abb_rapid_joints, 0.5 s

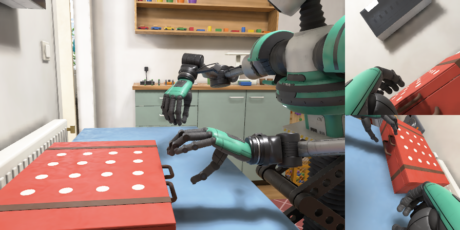R joints 66 65 -53 132 74 -65 11, 441 -121 141, -1 0 -100, 64 77 0, 23, tips 15 28 124, 21 65 125, 4 65 125, -13 66 121, -28 68 109. L joints 43 75 -76 137 -54 -63 110, 486 186 105, 79 -8 -60, -60 7 -80, 70, tips 15 -5 124, 21 -89 125, 4 -89 125, -12 -90 121, -27 -90 109. Torso joints 160. Base. Camera 590 729 304, -14 -98 -17, -99 14 1
T_ROB_R: MoveAbsJ [66.3,65.3,-52.7,131.5,74.2,-65.4,10.8], vmax, fine, tool0;
T_ROB_R: g_MoveTo 22.6;
T_ROB_R: Set_thumb [15.1,27.8,124.1];
T_ROB_R: Set_index [20.7,65.4,125.2];
T_ROB_R: Set_middle [4.4,65.4,125.4];
T_ROB_R: Set_ring [-12.6,65.8,121.4];
T_ROB_R: Set_little [-27.8,67.7,108.9];
T_ROB_L: MoveAbsJ [42.6,75.4,-75.6,137.0,-54.0,-62.6,110.5], vmax, fine, tool0;
T_ROB_L: g_MoveTo 69.6;
T_ROB_L: Set_thumb [14.8,-4.6,124.3];
T_ROB_L: Set_index [21.1,-89.5,125.2];
T_ROB_L: Set_middle [3.8,-89.0,125.3];
T_ROB_L: Set_ring [-12.3,-90.3,121.4];
T_ROB_L: Set_little [-27.3,-89.9,108.9];
Set_torso [159.5];
Set_base [0.0,0.0,0.0];

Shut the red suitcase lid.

T_ROB_R: Set_thumb [15.4,27.6,124.5];
T_ROB_R: Set_index [20.7,65.9,125.5];
T_ROB_R: Set_middle [4.3,65.3,125.3];
T_ROB_R: Set_ring [-12.6,66.4,121.5];
T_ROB_R: Set_little [-27.7,67.8,108.8];
T_ROB_L: MoveAbsJ [49.3,88.7,-70.4,143.1,-31.0,-40.9,102.2], vmax, fine, tool0;
T_ROB_L: g_MoveTo 70.1;
T_ROB_L: Set_thumb [14.9,-4.2,123.9];
T_ROB_L: Set_index [21.0,-89.5,125.0];
T_ROB_L: Set_middle [3.9,-89.2,125.3];
T_ROB_L: Set_ring [-12.4,-89.7,121.4];
T_ROB_L: Set_little [-27.8,-90.9,108.1];
Set_base [0.0,0.1,0.0];
